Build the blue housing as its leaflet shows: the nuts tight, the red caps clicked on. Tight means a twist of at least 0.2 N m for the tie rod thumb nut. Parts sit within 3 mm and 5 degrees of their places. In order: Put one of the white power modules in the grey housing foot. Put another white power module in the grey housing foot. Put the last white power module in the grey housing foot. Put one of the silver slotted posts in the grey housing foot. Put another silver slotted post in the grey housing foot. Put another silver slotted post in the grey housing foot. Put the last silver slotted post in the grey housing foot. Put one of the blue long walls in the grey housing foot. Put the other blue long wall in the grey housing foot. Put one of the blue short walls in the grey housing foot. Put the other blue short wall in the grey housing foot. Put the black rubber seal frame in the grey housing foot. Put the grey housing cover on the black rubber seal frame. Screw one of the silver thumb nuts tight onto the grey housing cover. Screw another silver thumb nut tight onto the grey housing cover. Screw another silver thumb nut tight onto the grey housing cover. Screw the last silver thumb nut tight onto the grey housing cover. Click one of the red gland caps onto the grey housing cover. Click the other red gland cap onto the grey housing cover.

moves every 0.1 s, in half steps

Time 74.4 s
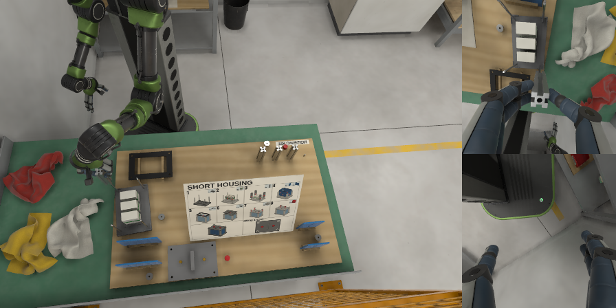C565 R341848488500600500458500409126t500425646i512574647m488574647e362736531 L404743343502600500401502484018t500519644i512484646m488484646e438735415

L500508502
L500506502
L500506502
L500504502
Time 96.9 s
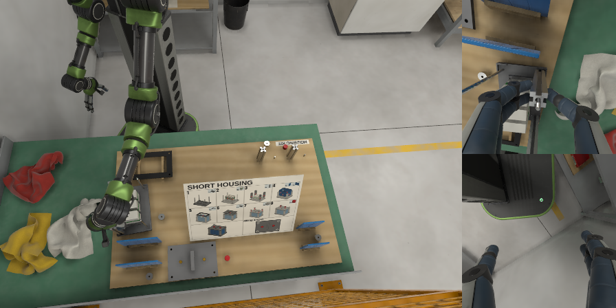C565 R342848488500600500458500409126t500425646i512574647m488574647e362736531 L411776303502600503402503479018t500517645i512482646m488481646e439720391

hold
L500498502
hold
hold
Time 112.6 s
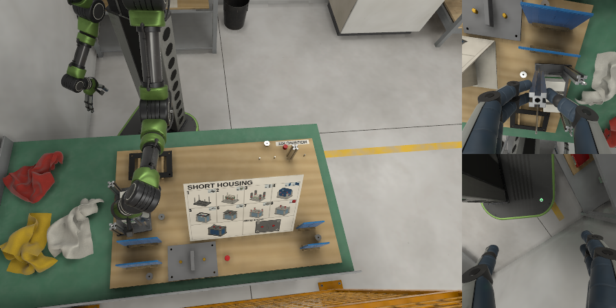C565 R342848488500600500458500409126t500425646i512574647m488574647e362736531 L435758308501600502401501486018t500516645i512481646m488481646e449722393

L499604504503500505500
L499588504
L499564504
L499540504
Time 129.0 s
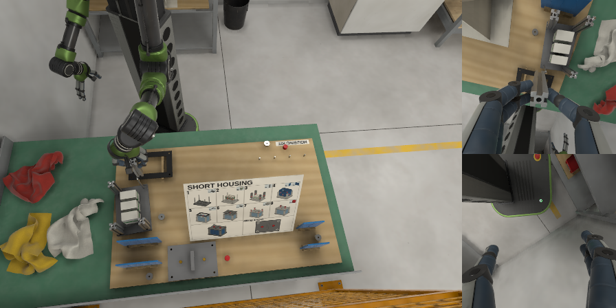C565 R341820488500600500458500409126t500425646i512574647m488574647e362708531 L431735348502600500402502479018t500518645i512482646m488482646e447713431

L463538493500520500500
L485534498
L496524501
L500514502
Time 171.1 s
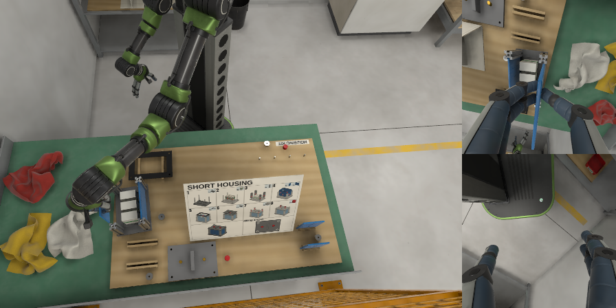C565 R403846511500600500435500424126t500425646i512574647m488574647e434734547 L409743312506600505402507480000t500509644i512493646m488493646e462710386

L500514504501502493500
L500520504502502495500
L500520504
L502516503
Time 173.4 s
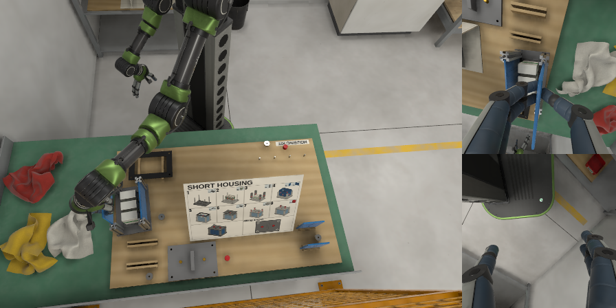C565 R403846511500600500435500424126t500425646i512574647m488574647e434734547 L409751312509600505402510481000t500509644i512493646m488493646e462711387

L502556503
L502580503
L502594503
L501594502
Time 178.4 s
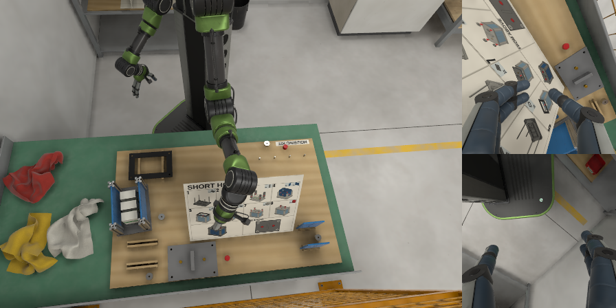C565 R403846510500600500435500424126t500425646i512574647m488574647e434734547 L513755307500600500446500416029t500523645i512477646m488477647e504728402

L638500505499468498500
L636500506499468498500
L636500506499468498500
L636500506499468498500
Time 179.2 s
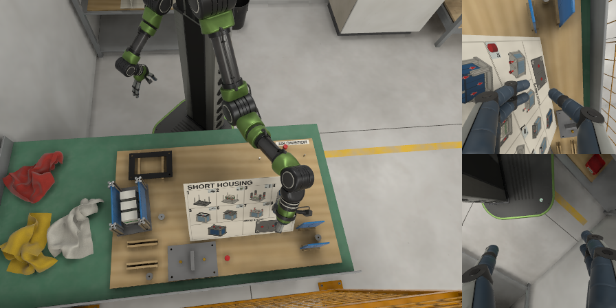C565 R403846510500600500435500424126t500425646i512574647m488574647e434734546 L561756308500600500482500402029t500523645i512477646m488477647e522722399

L636502506499470498500
L636502506499468498500
L635504504499468498500
L631510504499470498500
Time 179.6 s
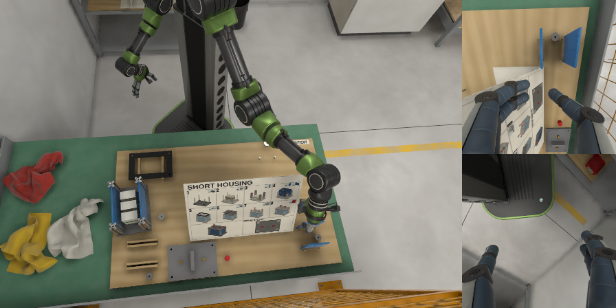C565 R403846510500600500435500424126t500425646i512574647m488574647e434734546 L585758309500600500501500400029t500523645i512477646m488477647e533715396

L619520504499472498500
L599532504499478498500
L562544504499486498500
L529550502
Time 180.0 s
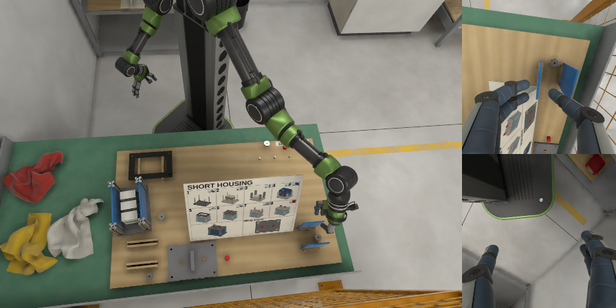C565 R403846511500600500435500424126t500425646i512574647m488574647e434734546 L600764309499600500513501401029t500523645i512477646m488477647e542707392

L505542502499498498500
L499528503
L497512502
hold
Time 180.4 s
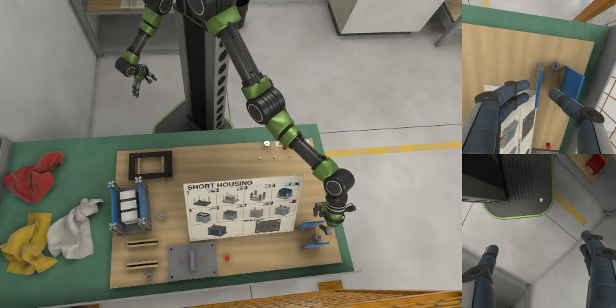C565 R403846510500600500435500424126t500425646i512574647m488574647e434734546 L601769309500600500513500401029t500523645i512477646m488477647e543706392

hold
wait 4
L497498502
hold
hold
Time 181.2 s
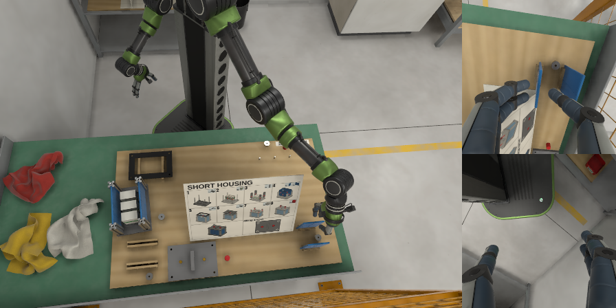C565 R403846510500600500435500424126t500425646i512574647m488574647e434734546 L600769309500600500513500401029t500523645i512477646m488477647e542706392

L497496504
hold
hold
L501512502500502500500t500495500i500505500m500505500
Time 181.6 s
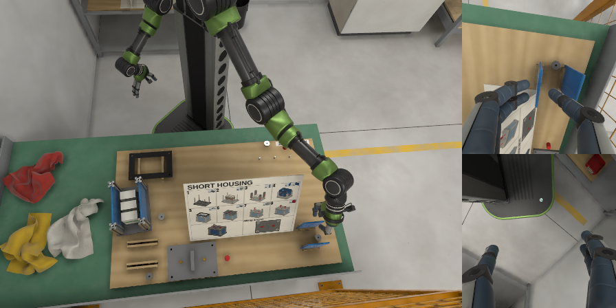C565 R403846510500600500435500424126t500425646i512574647m488574647e434734546 L600769309500600500513500401029t500523645i512477646m488477647e542707393

L501528502500504500500
L501540502t500495500m500505500
L501544502t500495500i500505500m500505500
L501538502t500495500i500505500m500505500
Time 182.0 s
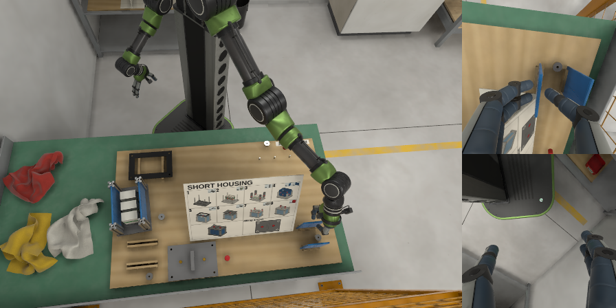C565 R403846510500600500435500424126t500425646i512574647m488574647e434734546 L601776309500600500512500401016t500517645i512483646m488484647e543705391

L499530503t500495500i500505500m500505500
L497520504t500495500i500505500m500505500
L499512503t500495500i500505500m500505500
L499506503t500495500i500505500m500505500
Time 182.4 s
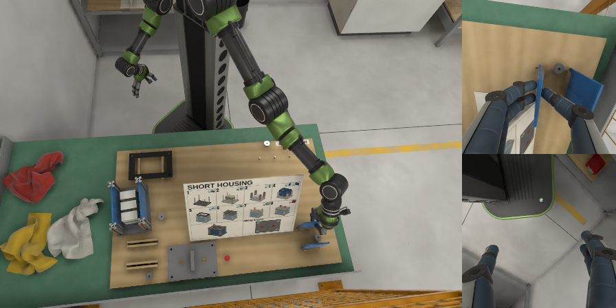C565 R403846511500600500435500424126t500425646i512574647m488574647e434734546 L601780309500600500512500401005t500511646i512489647m488489647e544703391

Lt500495500i500505500m500505500
Lt500499500i500501500m500501500
Lt500489494i500508496m500509496
L499500503500502500500t500478487i500517492m500518491
Lt500471480i500523487m500524486
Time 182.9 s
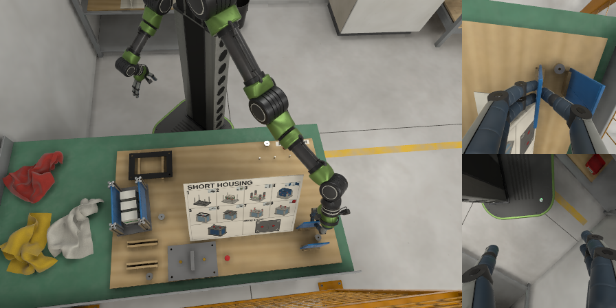C565 R403846511500600500435500424126t500425646i512574647m488574647e434734546 L601780309500600500511500401000t500508645i512491646m488491647e544703390

Lt500472482m500524487
Lt500473483i500523488
hold
hold
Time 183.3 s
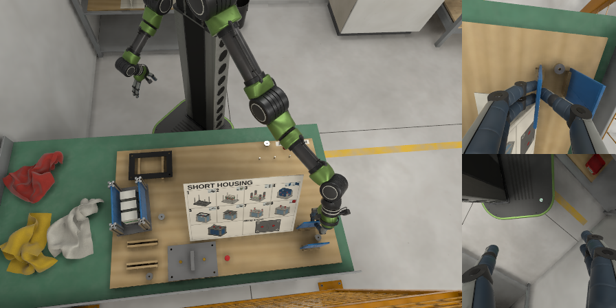C565 R403846510500600500435500424126t500425646i512574647m488574647e434734546 L601780309500600500511500401000t500508644i512491646m488491646e545702390

L498460501
L492428498498506501500
L465412487497528499500
L436424476497552499500
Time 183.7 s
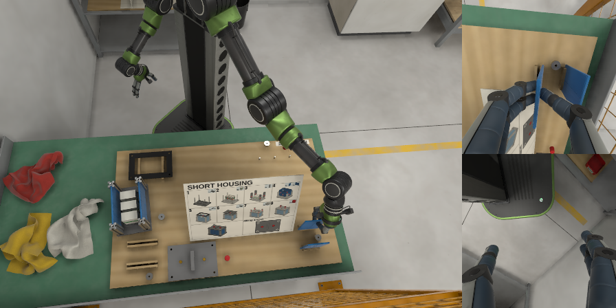C565 R403846510500600500435500424126t500425646i512574647m488574647e434734546 L599771308500600500506500400000t500507644i512491646m488491646e543705392

L415446468499570498500
L409464464500578500500
L409478464500580500500
L408484467498580501500
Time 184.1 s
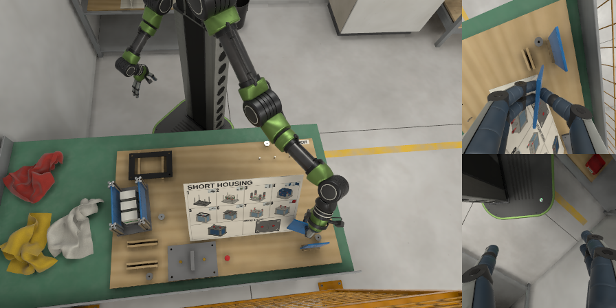C565 R403846510500600500435500424126t500425646i512574647m488574647e434734546 L585764302501600499463500407000t500507644i512491646m488491646e539705389

L408486471497580499500
L407488474497580499500
L408490476497580499500
L408492479497580499500
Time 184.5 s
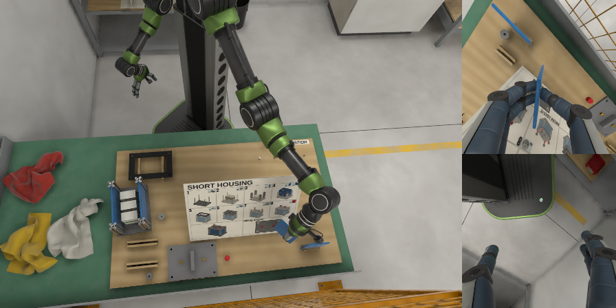C565 R403846510500600500435500424126t500425646i512574647m488574647e434734546 L569763297501600497424499435000t500507644i512491646m488491646e536702383

L409492480496580497500
L409494485495580496500
L411496488494580494500
L411502493494580494500t500474484i500524487m500524487
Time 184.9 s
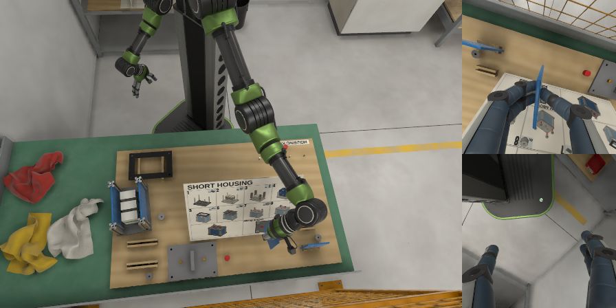C565 R403846510500600500435500424126t500425646i512574647m488574647e434734546 L553762293502600493403501477000t500507644i512491646m488491646e531698378

L412504495493578492500
L416506494492578491500
L418506493491578489500
L421508490490578487500
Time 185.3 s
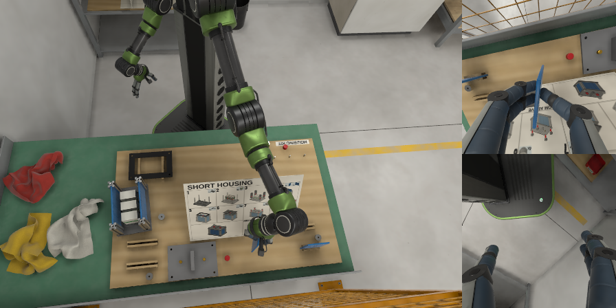C565 R403846510500600500435500424126t500425646i512574647m488574647e434734546 L539764291503599488403506524000t500507644i512491646m488491646e523698374

L422510489488578486500
L428512486488576486500
L432512485488576484500
L437510483489576481500
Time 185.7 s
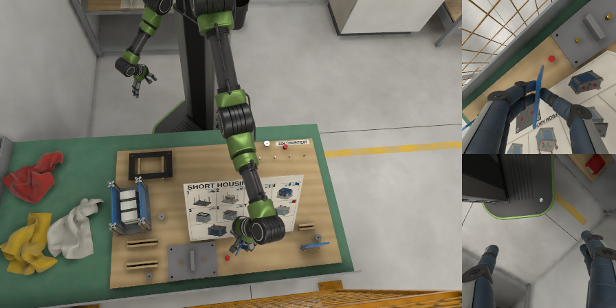C565 R403846510500600500435500424126t500425646i512574647m488574647e434734546 L526766288504598479425517564000t500507644i512491646m488491646e515699372

L441508485488576479500
L446506487491576480500
L449506492493576479500
L456504495497574479500
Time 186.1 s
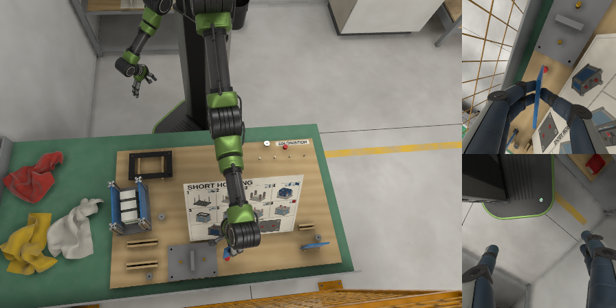C565 R403846510500600500435500424126t500425646i512574647m488574647e434734547 L517768285504596471464529589000t500507644i512491646m488491646e507699370

L469502499498552485500
hold
L495498503
hold
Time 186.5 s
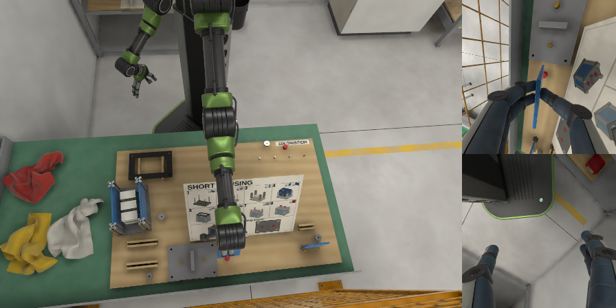C565 R403846510500600500435500424126t500425646i512574647m488574647e434734547 L513768284503595469487531594000t500507644i512491646m488491646e504699370

hold
hold
hold
L485496502501526493500t500475485
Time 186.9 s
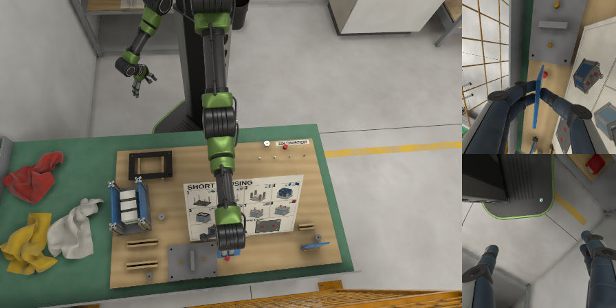C565 R403846510500600500435500424126t500425646i512574647m488574647e434734547 L513769284504595469487531594000t500507644i512491646m488491646e504699370

L470496503504552486500
L456496504505572481500
L451494507509576479500
L448490509512576480500
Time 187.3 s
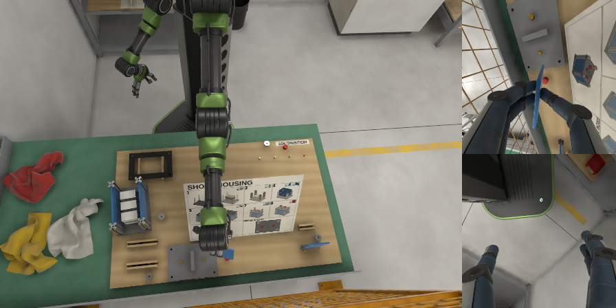C565 R403846510500600500435500424126t500425646i512574647m488574647e434734547 L505768284501596472529527592000t500508644i512491646m488491646e498699370

L442484512515576482500
L439480514516576484500
L433474515519576485500
L427470518519576485500
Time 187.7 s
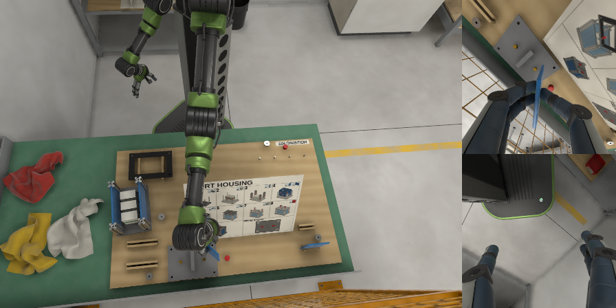C565 R403846510500600500435500424126t500425646i512574647m488574647e434734547 L495765286500598482569513571000t500508644i512491646m488491646e490699370

L423464518518576487500
L419460523517578490500
L417458524516578491500
L415456525512578493500
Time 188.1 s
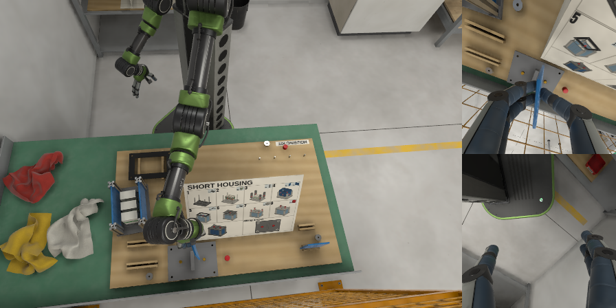C565 R403846510500600500435500424126t500425646i512574647m488574647e434734547 L482760289500600491592504539000t500508644i512491646m488491646e482702373

L415456528510578494500
L414454526509580495500
L413454529507580496500i500524486m500525486
L413452529506580499500
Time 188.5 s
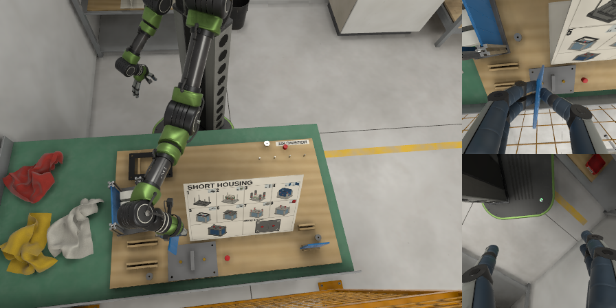C565 R403846510500600500435500424126t500425646i512574647m488574647e434734547 L466751294500600497599500486000t500508644i512491646m488491646e475707379

L413454529506580499500
L415454528504580500500
L415454528503580501500
L413456529504580503500
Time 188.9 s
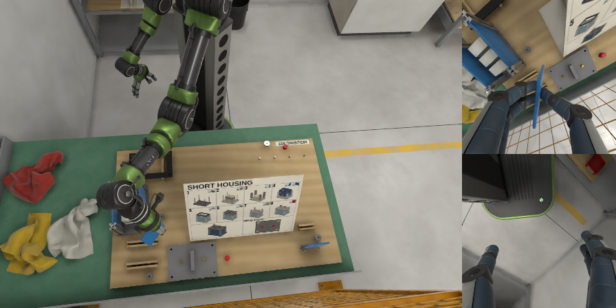C565 R403846510500600500435500424126t500425646i512574647m488574647e434734547 L451744298499600500581501442000t500508644i512491646m488491646e469711385

L413456529504580503500
L415460528502578503500
L417464528503576505500
L423476530503572505500
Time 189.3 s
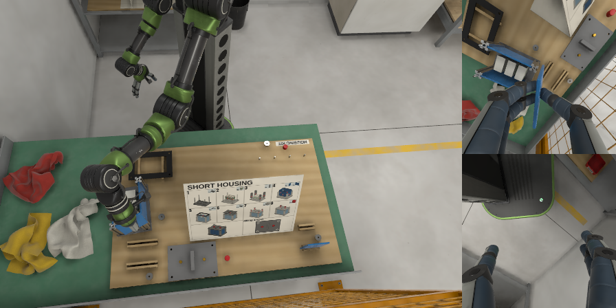C565 R403846511500600500435500424126t500425646i512574647m488574647e434734547 L436737303498600503546503411000t500508644i512491646m488491646e465713388

L432488527503564505500
L450512521503546505500
L470528512503530505500
L486532508
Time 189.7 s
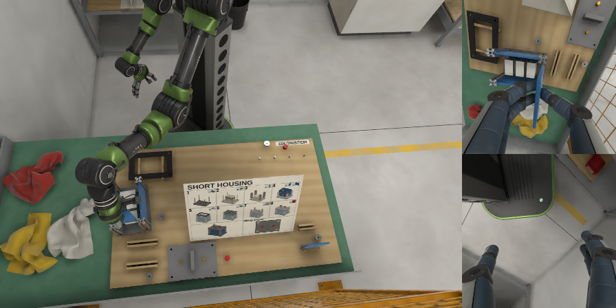C565 R403846511500600500435500424126t500425646i512574647m488574647e434734547 L427740306497600506521506402000t500508644i512491646m488491646e464714390

L496522505t500476486
L499510503
hold
hold
hold
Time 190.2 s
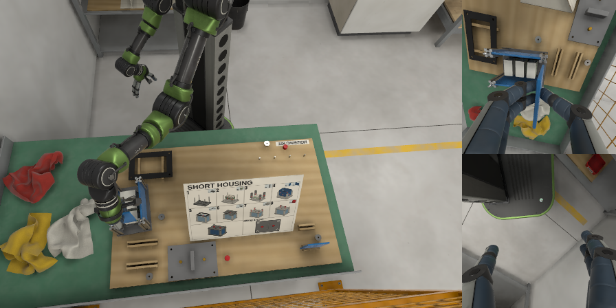C565 R403846511500600500435500424126t500425646i512574647m488574647e434734547 L427742306497600506520506402000t500508644i512491646m488491646e464715391

hold
hold
L504498503
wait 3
L500504500502500499500
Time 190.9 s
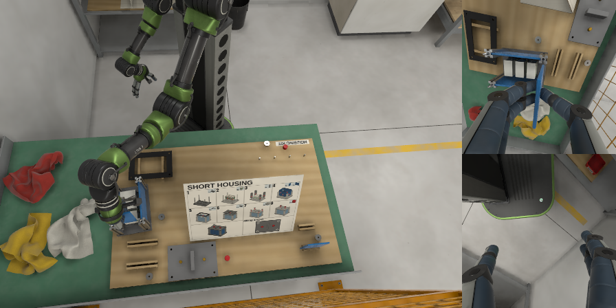C565 R403846511500600500435500424126t500425646i512574647m488574647e434734547 L427742306497600506520506402000t500508644i512491646m488491646e464715391

L500510500505500497500
L500518500
L500522500506500499500
L500522500
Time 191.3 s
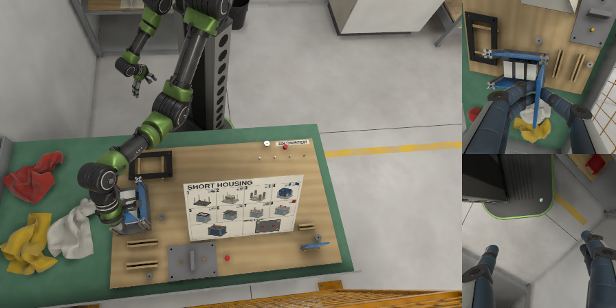C565 R403846511500600500435500424126t500425646i512574647m488574647e434734547 L427744306498600508520509402000t500508644i512491646m488491646e464714391

L501516502
L499510503
hold
L499502503
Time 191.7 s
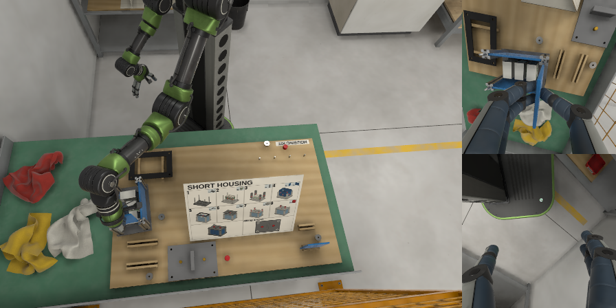C565 R403846510500600500435500424126t500425646i512574647m488574647e434734547 L427748306498599510520510403000t500508644i512491646m488491646e464715391

hold
hold
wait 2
L501498502
L501500502500502500500
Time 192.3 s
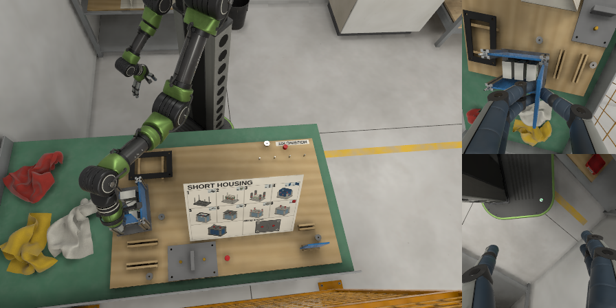C565 R403846511500600500435500424126t500425646i512574647m488574647e434734547 L427748306498599510520510402000t500508644i512491646m488491646e464715391

L501502502
L501504502
L501506502
L501506502t500476487i500525486m500526485
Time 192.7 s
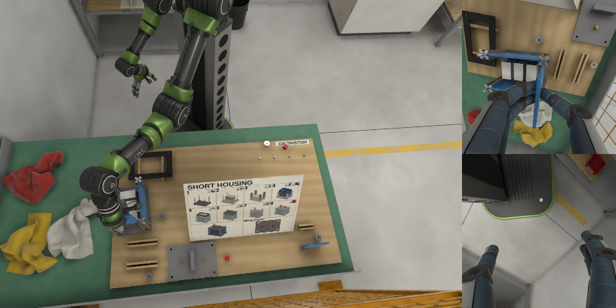C565 R403846511500600500435500424126t500425646i512574647m488574647e434734547 L427749306498599510519510402000t500508644i512491646m488491646e464715391

L501506502
L502504503
L502502503
hold
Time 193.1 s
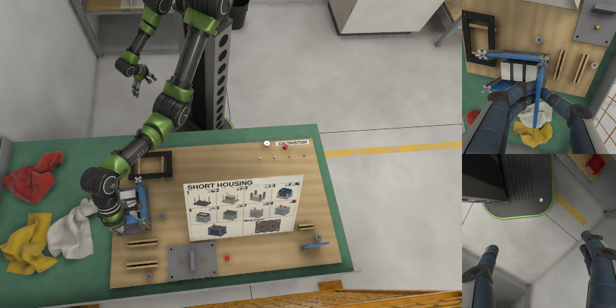C565 R403846511500600500435500424126t500425646i512574647m488574647e434734547 L427750306498599510519510402000t500508644i512491646m488491646e464715391

hold
L501490502
L501484502
L501482502
hold
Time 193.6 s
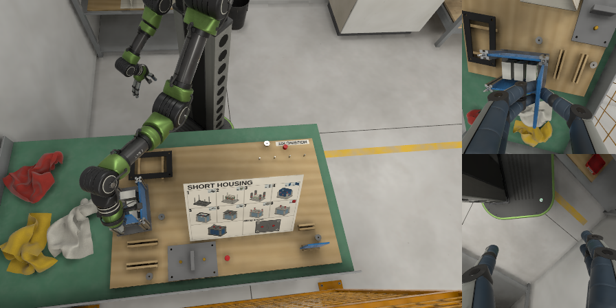C565 R403846511500600500435500424126t500425646i512574647m488574647e434734547 L427748306498599510519510402000t500508644i512491646m488491646e464715391

hold
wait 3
L499498503499500498500
L499500503
L500502504
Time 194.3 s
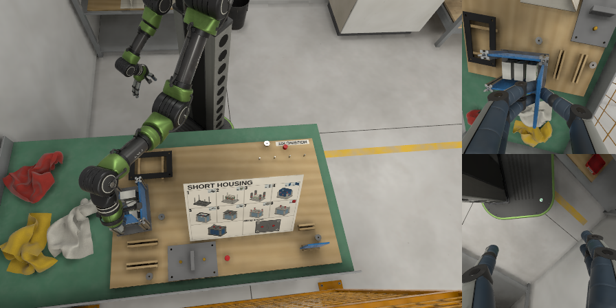C565 R403846511500600500435500424126t500425646i512574647m488574647e434734547 L427748306499600510519510402000t500508644i512491646m488491646e464715391

L500504504
L502506503
L501506502
L501506502
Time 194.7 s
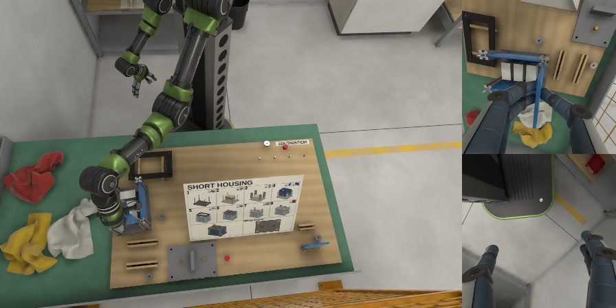C565 R403846511500600500435500424126t500425646i512574647m488574647e434734547 L427750306499600510519510402000t500508644i512491646m488491646e464715391

L501504502
hold
hold
hold
L501510502
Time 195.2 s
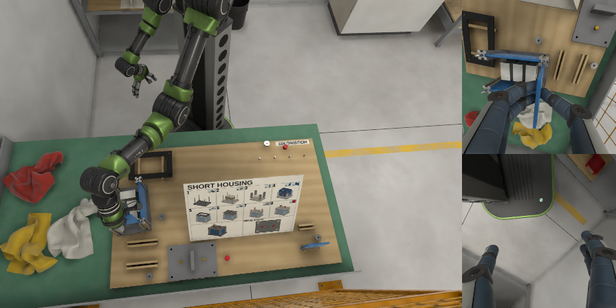C565 R403846511500600500435500424126t500425646i512574647m488574647e434734547 L427750306499600510519510402000t500508644i512491646m488491646e464715391

L499526503
L500556504
L499580503
L501596502
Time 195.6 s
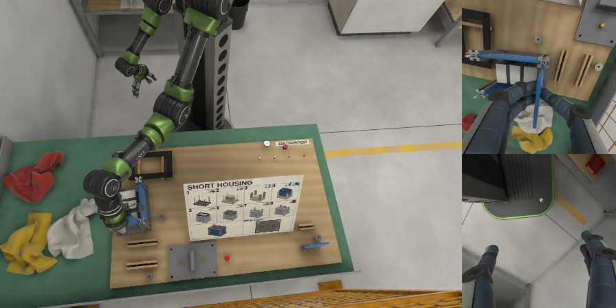C565 R403846511500600500435500424126t500425646i512574647m488574647e434734547 L427757306499600510519510402000t500508644i512491646m488491646e465716392

L501596502
L502578503
L502556503
L501534502
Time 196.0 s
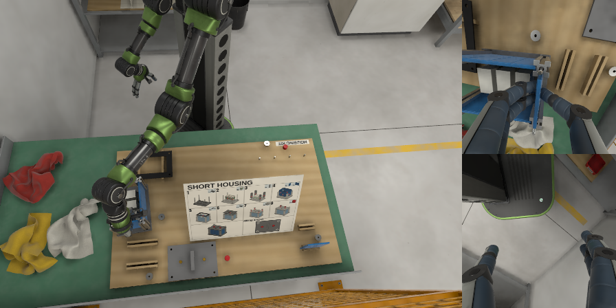C565 R403846510500600500435500424126t500425646i512574647m488574647e434734547 L427773306499599510519510402000t500508644i512491646m488491646e465718394

L501520502
L501510502
L501506502
hold
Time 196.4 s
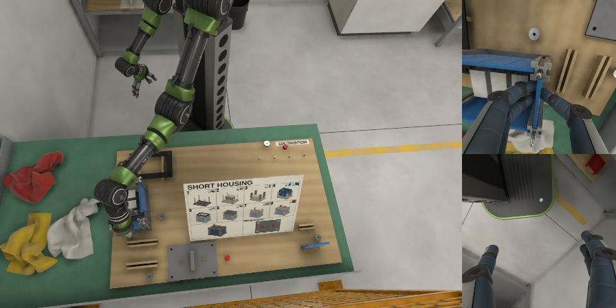C565 R403846511500600500435500424126t500425646i512574647m488574647e434734547 L427776306499600510519510402000t500508644i512491646m488491646e466718394

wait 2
Lt500488494i500513493m500514493
Lt500499500i500501500m500501500
Lt500501500i500499500m500499500
Lt500502500i500497500m500497500
Lt500503499i500497499m500497499
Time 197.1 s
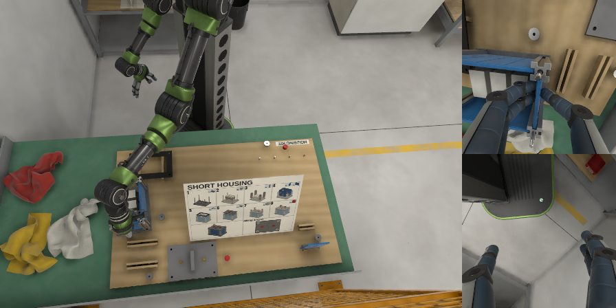C565 R403846511500600500435500424126t500425646i512574647m488574647e434734547 L427777306499600510519510402004t500510645i512489647m488489647e466718394

Lt500508500i500492500m500492500
Lt500513500i500489500m500489500
Lt500511501
hold
